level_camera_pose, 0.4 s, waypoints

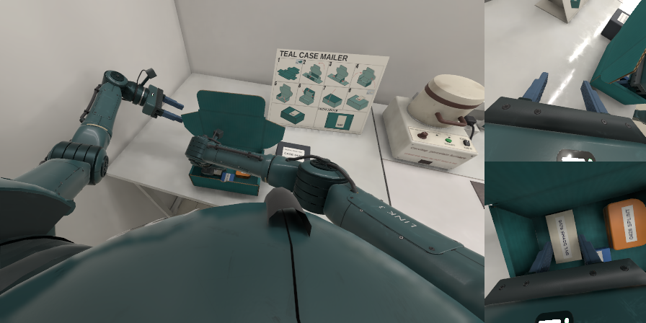R -98 558 381, 7 92 38, 98 0 -18, 50. L -236 442 548, 75 64 15, 19 1 -98, 65. Base. Head 11 54. Camera 1339, 0 81 59, 100 0 0
R476640345507592538598500482050 L441610387575564515519501402065 B500500500 E500500

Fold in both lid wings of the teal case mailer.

R475637345507592538599500483058 L441610387576564515519501402065
